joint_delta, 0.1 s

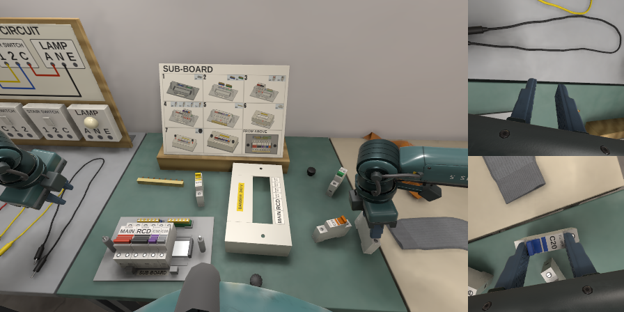R joints 92 71 -115 123 -109 90 162, 329 -368 81, -9 -33 -94, -96 28 0, 46. L joints 91 71 -103 111 -113 68 -57, 476 363 123, 34 11 -94, 92 -24 30, 27. Torso joints 457. Base. Head -7 43. Camera 112 -11 540, 73 -9 -68, -13 -99 0

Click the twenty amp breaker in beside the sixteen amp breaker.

R573524521530560558471490 L498500501500499499500500 T501 B500500500 E500500
